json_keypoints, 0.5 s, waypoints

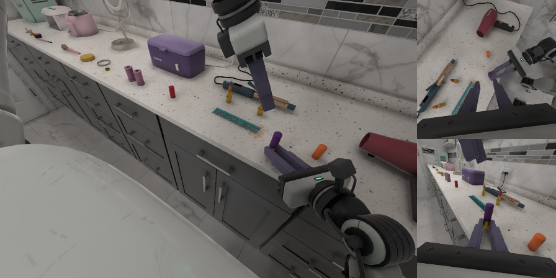R 477 74 26, 60 72 -36, 77 -64 0, 20. L 466 132 180, 26 -37 -89, -82 -57 0, 38. Camera 134 46 396, 55 40 -74, 59 -81 0
{"right": {"points": [405.1, -12.0, 69.0, 461.8, 86.7, 26.2, 492.3, 61.3, 26.3]}, "left": {"points": [435.4, 176.7, 286.9, 442.6, 115.5, 180.0, 490.0, 148.6, 179.9]}}

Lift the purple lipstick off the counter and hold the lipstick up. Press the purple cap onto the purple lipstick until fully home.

{"right": {"points": [404.7, -11.8, 58.1, 468.8, 80.7, 15.2, 484.5, 67.5, 15.2]}, "left": {"points": [418.2, 239.1, 303.4, 425.0, 178.1, 196.3, 472.5, 211.2, 196.1]}}
